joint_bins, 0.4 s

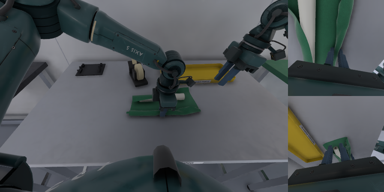R joints 103 50 -93 89 -69 89 -58, 494 -225 125, -3 26 -96, -99 -15 -1, 22. L joints 115 5 -119 98 -66 63 1, 399 -22 17, 0 1 -100, -98 -18 0, 14. Torso joints 260. Base. Head 8 45. Camera 110 11 390, 70 10 -71, 14 -99 0

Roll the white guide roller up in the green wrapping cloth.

128 128 128 128 128 128 128 51 129 127 129 131 127 127 132 28 128 128 128 128 128 128
